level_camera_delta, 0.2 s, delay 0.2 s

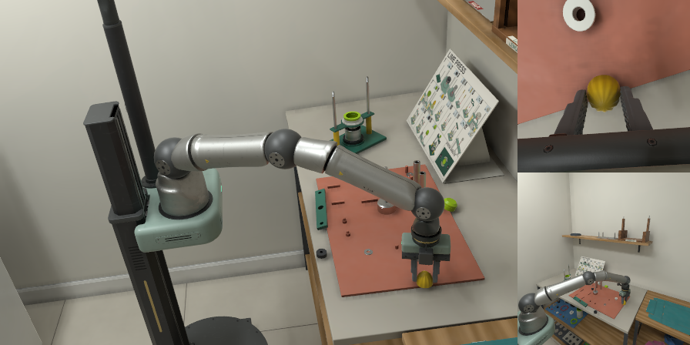R 279 1054 1084, 0 100 0, 98 0 -22, 38. Base. Camera 1086, -7 54 84, 99 13 0

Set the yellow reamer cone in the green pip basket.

R499462512500500500490
